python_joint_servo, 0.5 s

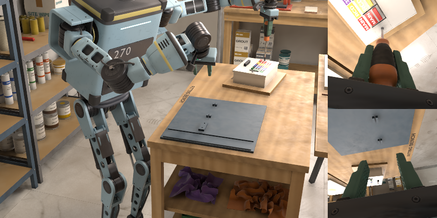R joints 91 12 -51 78 -85 101 126, 489 11 1101, -27 49 -83, -87 -48 0, 44. L joints 77 89 -43 71 -96 105 -141, 346 708 1088, 0 0 -100, -84 54 0, 29. Torso joints 471. Base. Camera 1457 -1217 1678, -62 65 -43, 73 69 -1
right.servo_j([1.597, 0.206, -0.897, 1.364, -1.484, 1.770, 2.199])
right.gripper.move(0.044)
left.servo_j([1.351, 1.550, -0.746, 1.245, -1.680, 1.840, -2.460])
left.gripper.move(0.029)
torso.move(0.471)
base.move(0.000, 0.000, 0.000)

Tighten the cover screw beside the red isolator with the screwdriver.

left.servo_j([1.332, 1.547, -0.713, 1.242, -1.687, 1.850, -1.581])
left.gripper.move(0.000)
